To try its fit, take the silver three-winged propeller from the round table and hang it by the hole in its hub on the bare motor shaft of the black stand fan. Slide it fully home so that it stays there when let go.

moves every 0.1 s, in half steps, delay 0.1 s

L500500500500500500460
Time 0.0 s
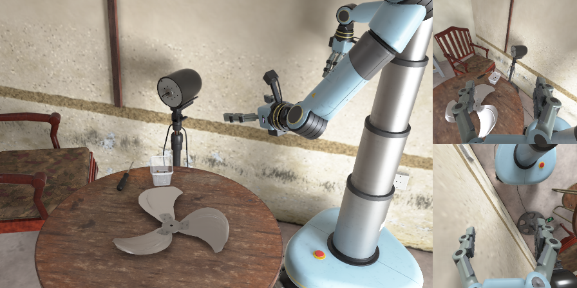C531 R624654651500600500434500425104e681566604 L525624506452532582584492553104e595538464

R500502500500500502500 L492492496506494496460
R500506498500502506500 L480482487516484489460
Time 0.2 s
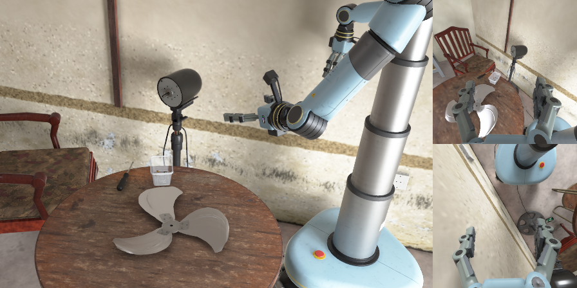C531 R624654651500600500434500425104e681566604 L525624506451531582584492553101e595538464

R502508498500504510500 L471474479525474483460
R502508498502504510500 L463468473531468479460
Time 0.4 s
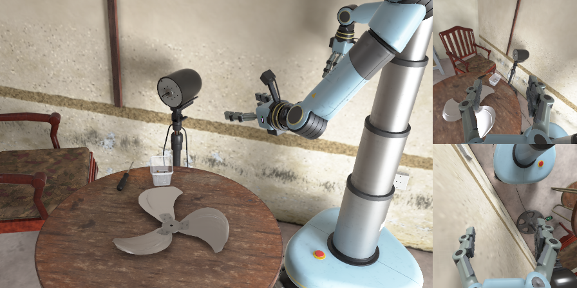C531 R624655651497600500433498425104e681566604 L523621504447528580579483558077e594537463

R506510496502502510500 L457462469537464477460
R510512490500500510500 L453460466539462475468
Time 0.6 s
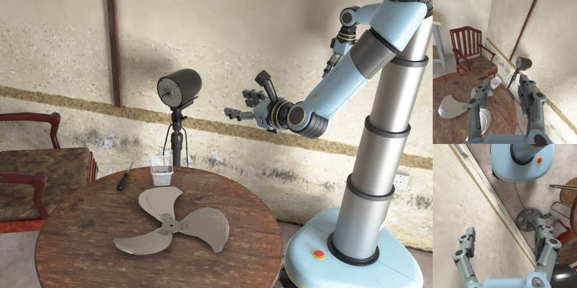C531 R624656650493600501432496426104e684566603 L517617500438522575567466566041e594536462

R512512486498498508500 L451460466539462473500
R515510484496496502500 L453460466539460473500
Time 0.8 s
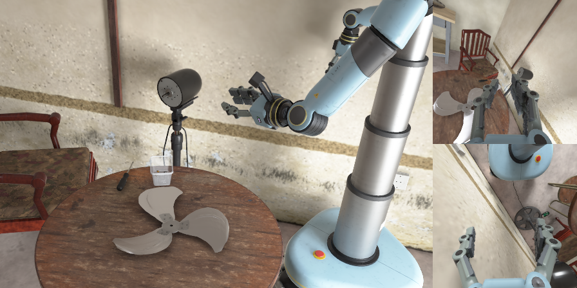C531 R626657649490599500433493426104e686566603 L512612497430518569553450568024e594534461

R516506487496496498500 L453462464539460475500
R516500489496494494500 L453462464539460475500
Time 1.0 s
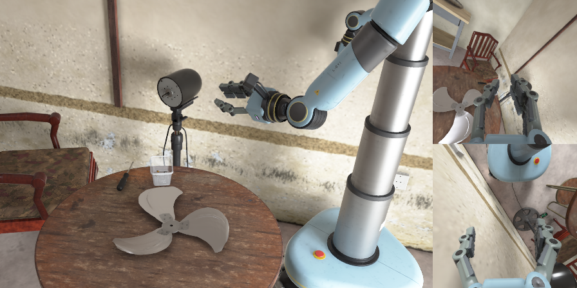C531 R627658647490600499434493425104e687566603 L508609494424517563542439567024e594532460

R516496495498494492500 L453462466539460473500
R514492504500498492500 L455462466539460473500
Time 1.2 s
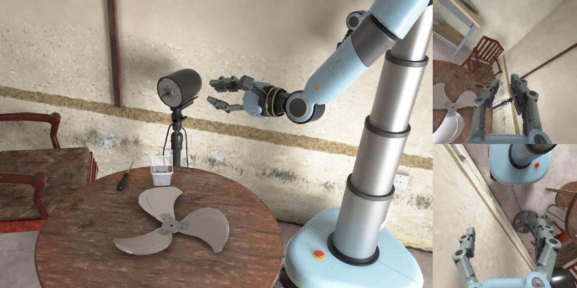C531 R629658646493600498436494424104e688566602 L502604489416516551522424561024e592527456

R512490510500500492500 L455464466537462475500
R508490512500500494500 L459466469535464477500
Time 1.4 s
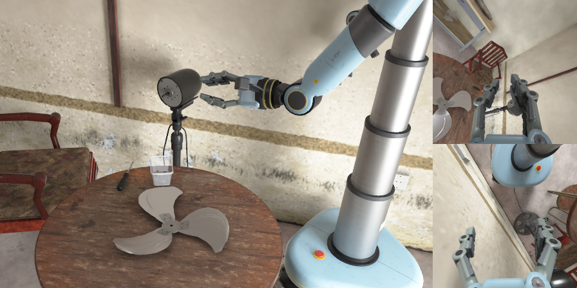C531 R630657647495600498436495424104e688566602 L498601486412518544510416554024e590524455

R506490512502502496500 L465470473531468479500
R504490514504502496500 L469474475529472483500
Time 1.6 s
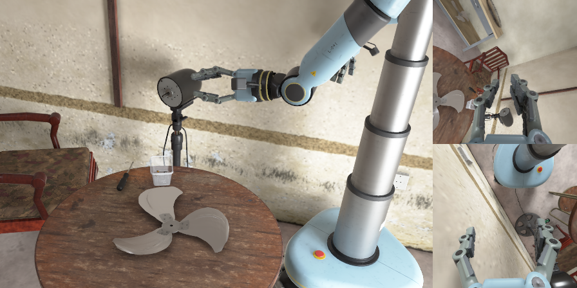C531 R631656648497600498435497424104e688566603 L494598483409520535496410543024e587519453

R504490514502502496500 L473478479525476485500
R502490512502502496500 L477480483520480487500
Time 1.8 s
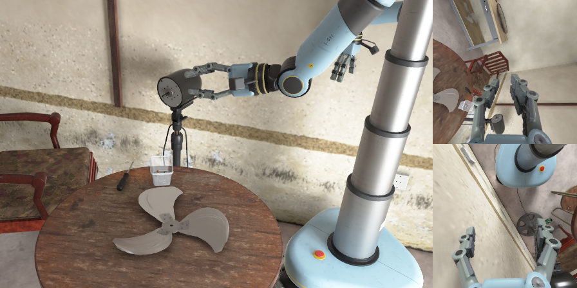C531 R631655650499600499435499424104e688566603 L491595481407523528487407533024e583514451

R502492510 L484486489512486492500
hold
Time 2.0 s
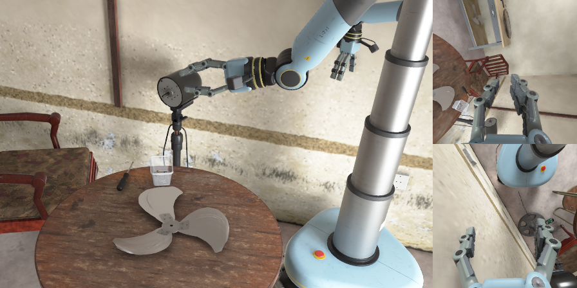C531 R631654651500600500434500425104e687566604 L488593479406526523480405525024e577508451

L500498500500498500500
hold
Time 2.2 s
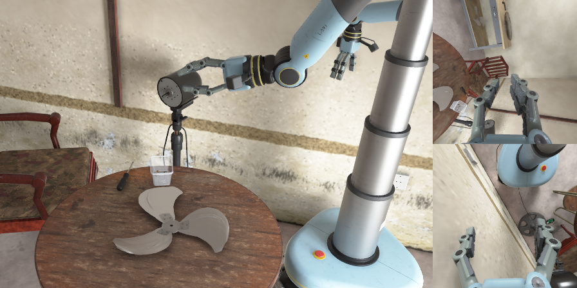C531 R631654651500600500434500425104e687566604 L488593479406526523480405525024e577508451

L500500500500500500500
hold
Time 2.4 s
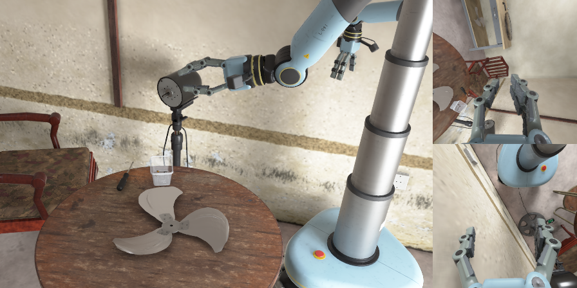C531 R631654651500600500434500425104e687566604 L488593479406526522479405525024e577508451

hold
R500502500 L500500500
R500510500e500510500 L500508500e498508500
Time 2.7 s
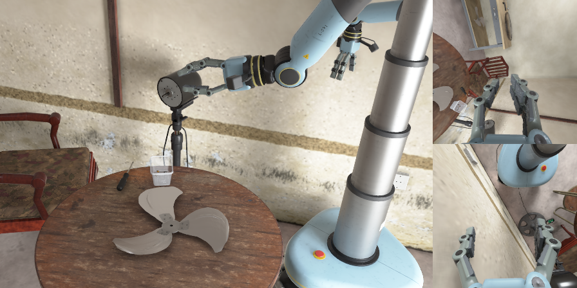C531 R631654651500600500434500425104e687566604 L488593479406526522479405524024e577509451

R500520500e500522498 L500520500e498518500
R502530500e500532498 L500530500e498528500
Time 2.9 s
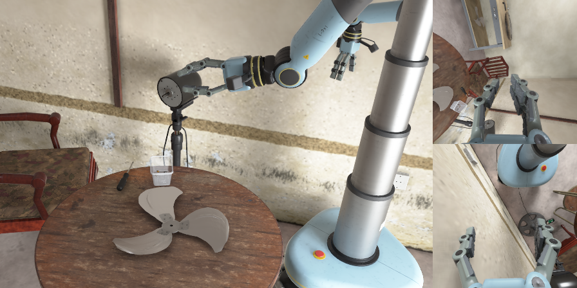C531 R631655651500600500434500425104e687568604 L488595479406526522479405524024e577511451

R500536500e500538498 L500536500e500536500
R500546500e498542502 L502546500e506548500
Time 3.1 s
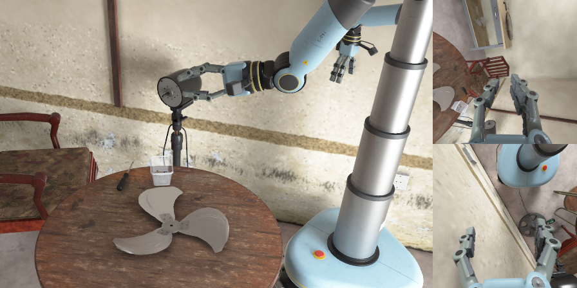C531 R631658651500600500434500425104e687570604 L488597479406526522479405524024e577513451

R500554500e498544504 L502554500e512560502
R502552500e498544502 L500552500e510556502
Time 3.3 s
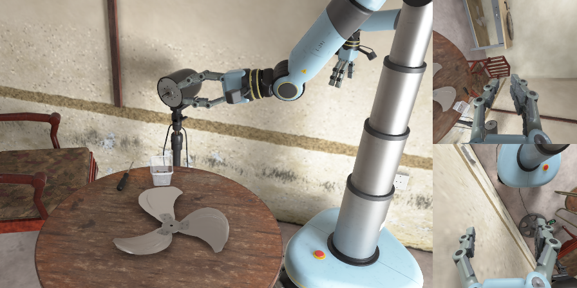C531 R631663651500600500434500425104e687574604 L488602479406526522480405525024e578518451

R500544500e500542500 L500544500e502546500
R500540500e500542500 L500540500e498540500
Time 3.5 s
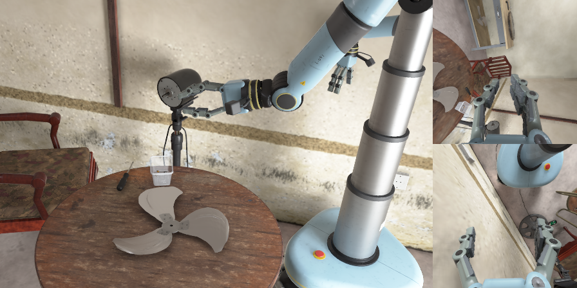C531 R631670651500600500434500425104e687581604 L488609479406526522480405524024e579527451

R500542500e500542500 L502542500e500542500
R502540500e500542498 L500540500e498540500
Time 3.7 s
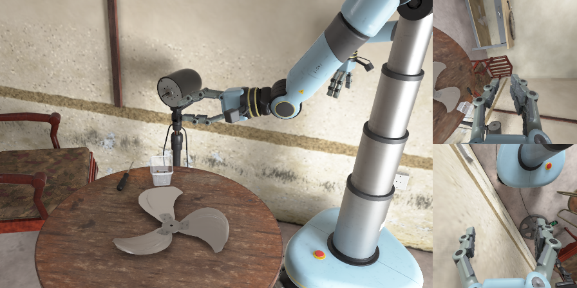C531 R631673651500600500434500425104e687583604 L488613479406526522480405524024e579529451

R502540500e500542500 L500540500e498540500
R500540500e500542498 L500540500e498538500
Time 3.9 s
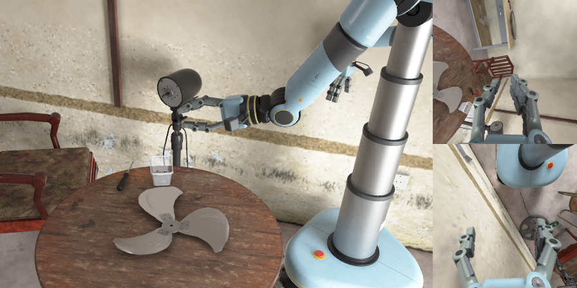C531 R631678651500600500434500425104e687590604 L488618479406526522480405524024e579535451

R500542500e498542500 L500542500e500542500
R500540500e500542500 L500540502e498540500
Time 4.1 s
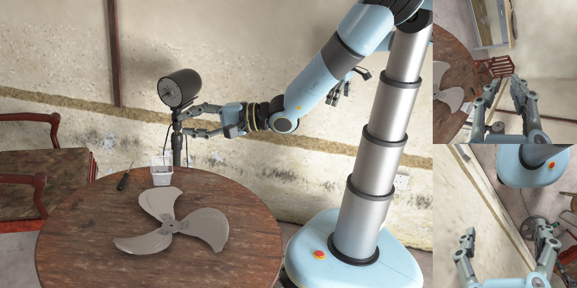C531 R631682651500600500434500425104e687592604 L488622478406526522480405524024e579538451

R500542500e500542500 L502542500e500542500
R500540500e500542498 L502540500e496538500
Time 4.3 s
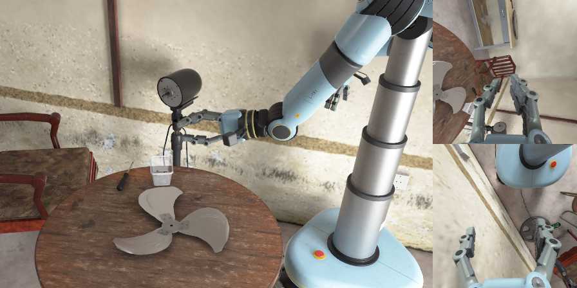C531 R631687651500600500434500425104e687599604 L488627479406526522480405524024e579544451

R500540500e500542498 L500540500e496538500
R502542500e500542500 L500540500e496540500
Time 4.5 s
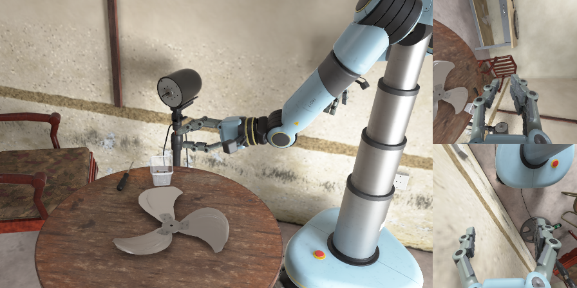C531 R631691651500600500434500425104e687601604 L488631479406526522480405524024e579546451

R502544500e500542500 L500544500e500544502
R500542500e500542500 L500542500e498542500
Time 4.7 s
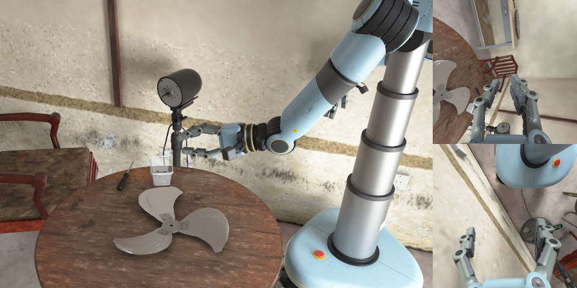C531 R631695651500600500434500425104e687606604 L488635479406526522480405524024e579551451

R500540500e498542500 L500540500e496540500
R500540500e498542500 L500542500e498540500
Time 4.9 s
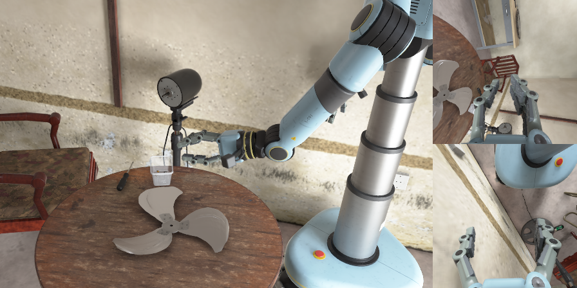C531 R632700651500600500434500425104e687611604 L488640479406526522480405524024e579555452

R500542500e500542500 L500544500e500542502
R500542500e500542500 L500542500e498540500
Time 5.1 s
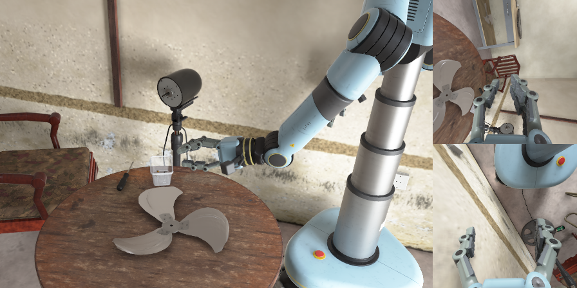C531 R632704651500600500434500425104e687615604 L488644479406526522479405524024e579560452

R500536502e500542498 L500534500e490530500
R500526502e502540496 L500526500e482518499
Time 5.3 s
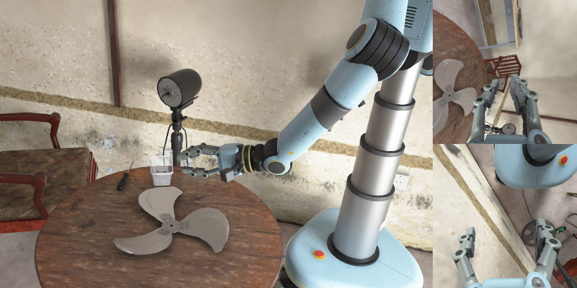C531 R632709651500600500434500425104e687620604 L488649479406526522479405524024e578564452

R500516500e500526496 L500516502e488510500
R500508500
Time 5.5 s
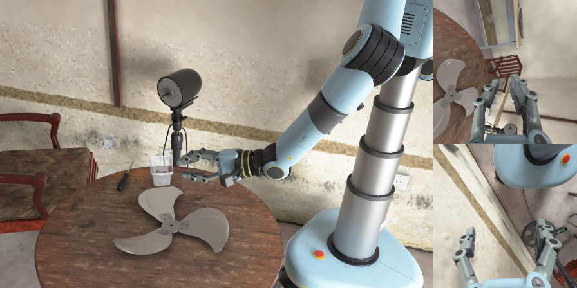C531 R631712651500600500434500425104e687624604 L488652478406526522480405524024e577566452

hold
hold
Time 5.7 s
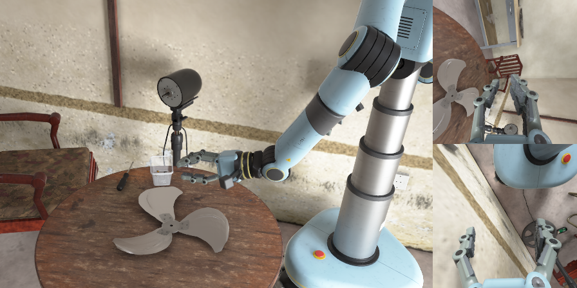C531 R631713651500600500434500425104e687625603 L488653479406526522479405524024e576567452

hold
hold
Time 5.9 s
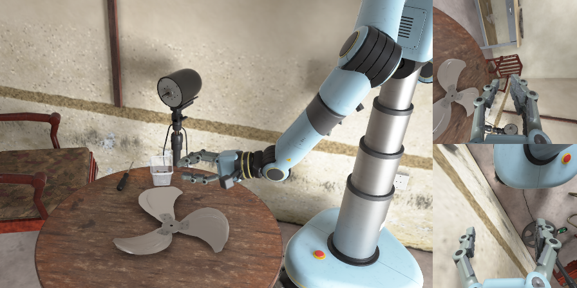C531 R631713651500600500434500425104e687625604 L488653479406526522480405524024e576567452

R500502500 L500502500
R500510500e500510498 L502510500e500510500
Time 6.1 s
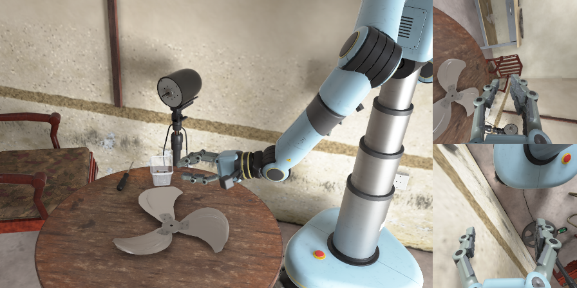C531 R631713651500600500434500425104e687625604 L488653479406526522480405524024e576567452

R500520500e500520498 L502520500e498518500
R502530498e500530498 L500530500e496526500
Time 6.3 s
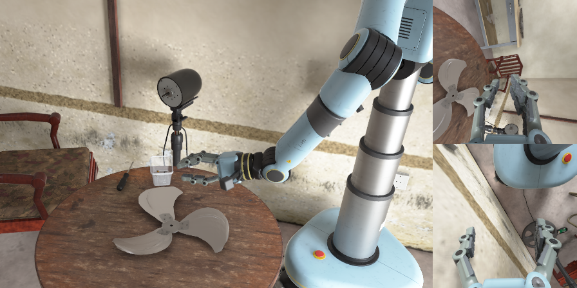C531 R631714651500600500434500425104e687626604 L488654479406526522479405524024e576568452

R502536498e500538498 L500536500e496536502
R502546500e498542500 L500546500e502546502
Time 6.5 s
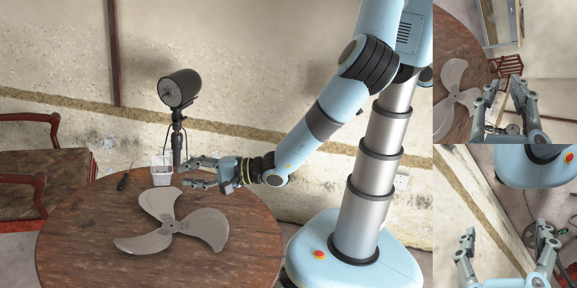C531 R632718651500600500434500425104e687629604 L488658479406526522479405525024e576571452

R500554500e496544504 L500554500e510558504
R500552500e496544504 L500552500e508554504
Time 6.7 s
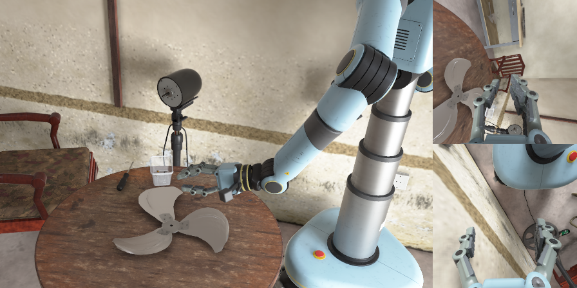C531 R632725651500600500434500425104e687636604 L488665479406526522480405524024e577579452

R500548500e498542502 L502548500e502548502
R502544500e498542500 L502544498e498542502
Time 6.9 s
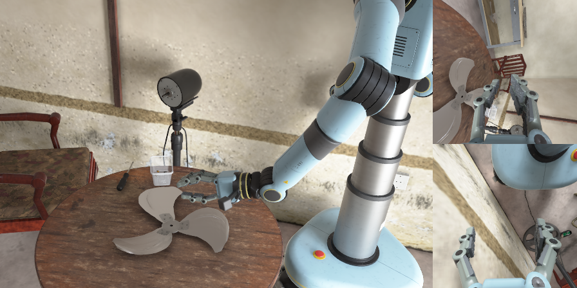C531 R632729651500600500434500425104e687638604 L488669479406526522479405524024e577582452

R502544500e498542500 L500544498e496540502
R500540500e500542498 L500540500e492534502
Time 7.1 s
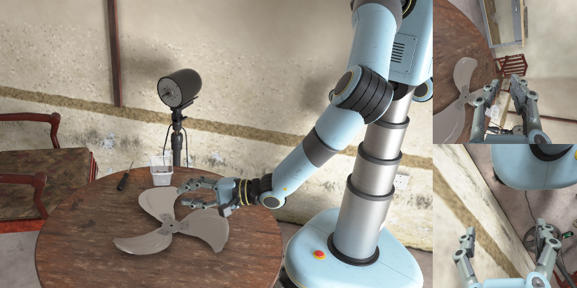C531 R632734651500600500434500425104e687643604 L488673478406526522479405524024e577587453

R500540500e498542500 L500540502e492536502
R500544500e498542500 L500544500e496540502
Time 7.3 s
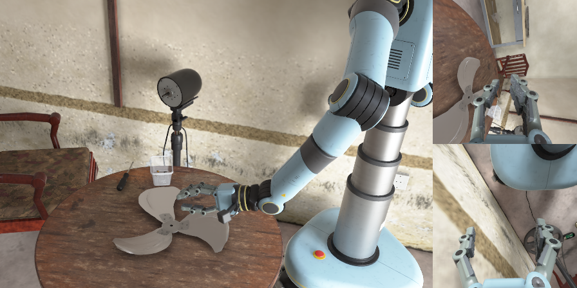C531 R632738651500600500434500425104e687647604 L488678479406526522479405525024e577591453

R500546500e498544500 L500546500e498544504
R500546500e498544500 L502546500e496542504
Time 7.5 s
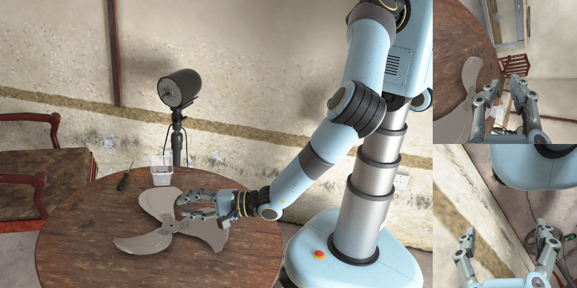C531 R632743651500600500434500425104e687652604 L488683478406526522479405525024e576595453

R500544500e498544500 L502544500e494540504
R502544500e498544500 L500544500e494538504
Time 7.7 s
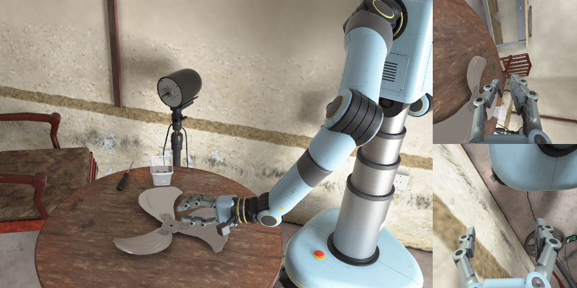C531 R632748651500600500434500425104e687657604 L488688478406526522479405524024e576600454

R502542500e498544500 L500542500e492538504
R500544500e498544500 L500544500e494540504
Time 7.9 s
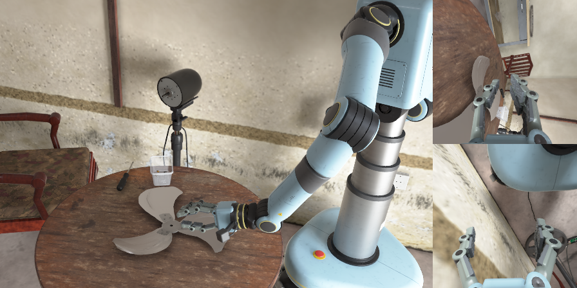C531 R632753651500600500434500425104e687661604 L488692478406526522479405524024e575605454

R500546500e496544500 L500546500e496542504
R500544500e496544500 L500546500e494540504
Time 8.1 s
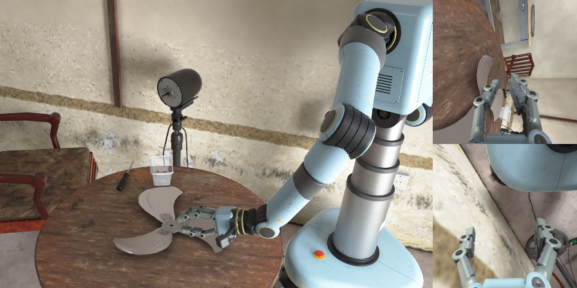C531 R632758651500600500434500425104e687666604 L488697478406526522479405524024e575609454

R500544500e498544500 L500544500e492538504
R500546500e496544502 L500544500e494540504
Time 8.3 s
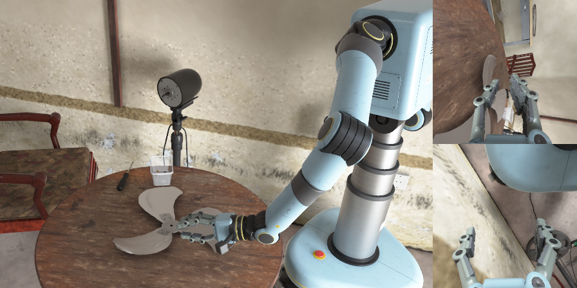C531 R632763651500600500434500425104e687673604 L488703478406526522479405525024e574616455

R500544500e496542502 L500544500e494540504
R500536500e498542498 L500538500e486532504
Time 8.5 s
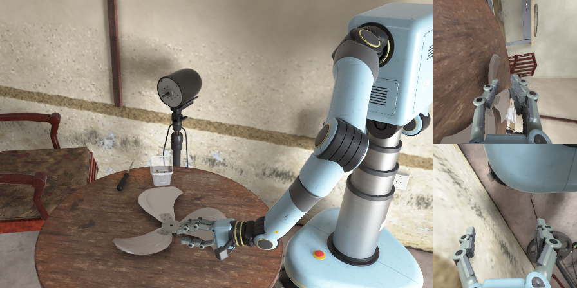C531 R632767651500600500434500425104e686676604 L488707478406526522479405525024e573618455

R500528500e500538496 L500526502e476518505
R498518502e500524498 L500516502e482510503
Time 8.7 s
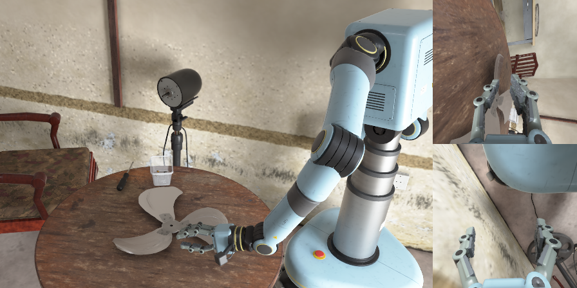C531 R632771651500600500434500425104e686680604 L488711478406526522479405524024e572622456

hold
hold
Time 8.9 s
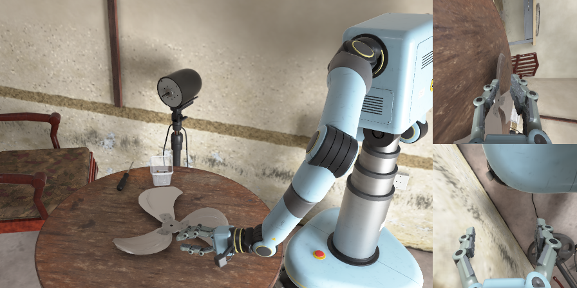C531 R631772651500600500434500425104e686683603 L488712479406526522479405524024e570623456

L500500500
hold
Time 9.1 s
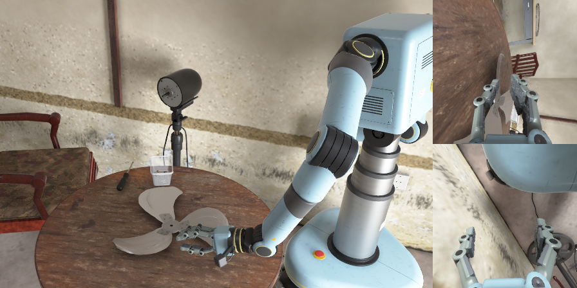C531 R631772651500600500434500425104e686683603 L488712479406526523479405524024e570623456

hold
L496514506500496500500
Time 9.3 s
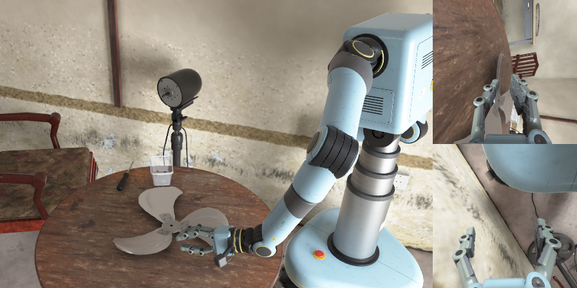C531 R631772651500600500434500425104e686683603 L488712479406526522480405524024e570623456

L490528512498492502500
R500500500 L483534515498490502500
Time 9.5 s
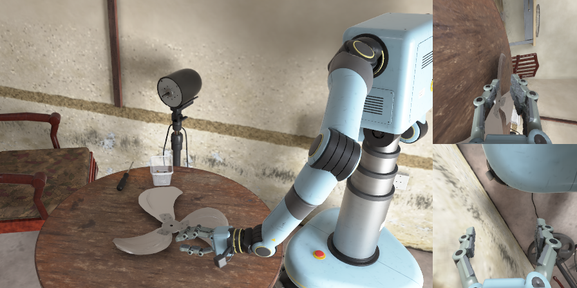C531 R631772651500600500434500425104e686683603 L487714479406526521479405524024e571625456

L481530517500492502500
L477522515500494500500
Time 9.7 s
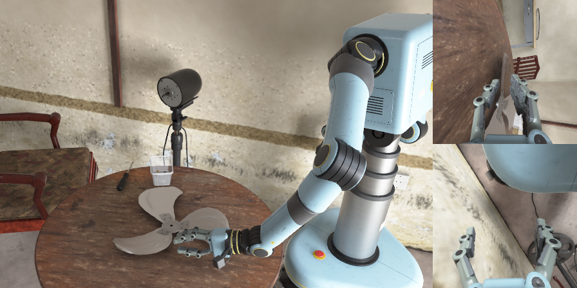C531 R631772651500600500434500425104e686683603 L485718482404525517480405524024e577635458

L476516511
L474510507
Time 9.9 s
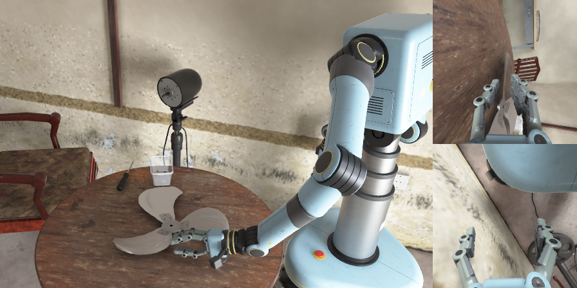C531 R631772651500600500434500425104e686683603 L483719483404525515479405524024e578637459

L476506505500500500500
L478502503
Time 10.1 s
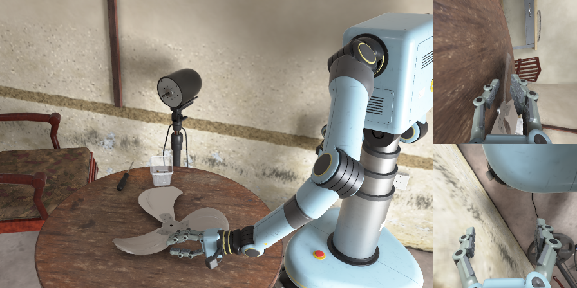C531 R631772651500600500434500425104e686683603 L479721483404525515479405524024e577640461

L482502503
L486502502
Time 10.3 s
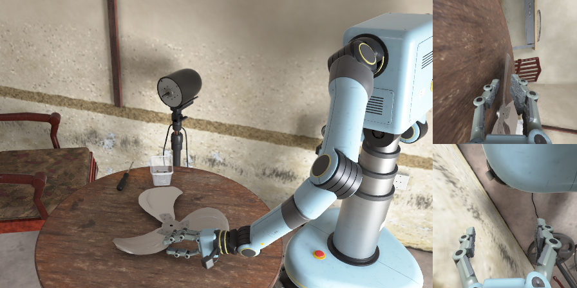C531 R631772651500600500434500425104e686683603 L477721484404525515479405524024e577641462

L492502502
hold
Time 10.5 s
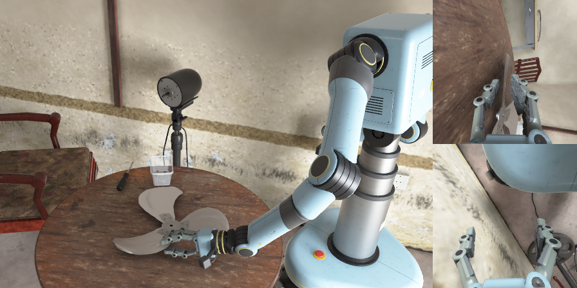C531 R631772651500600500434500425104e686683603 L476721484404525515479405524024e576642462

hold
L500498500500500500476
